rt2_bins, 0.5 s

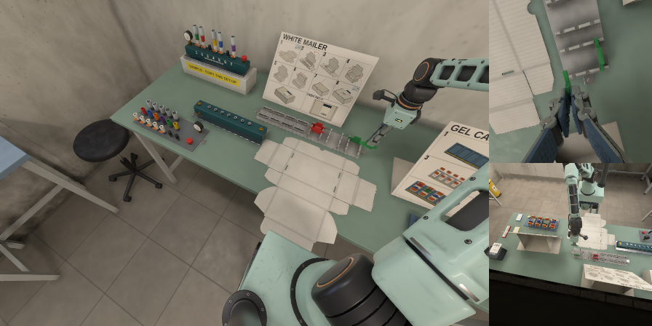R 609 -46 119, 0 0 -100, 100 -1 0, 5. Base. Camera -21 168 703, 45 25 -86, 48 -88 0

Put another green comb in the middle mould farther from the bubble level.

0 57 66 129 128 128 124 255 128 128 128
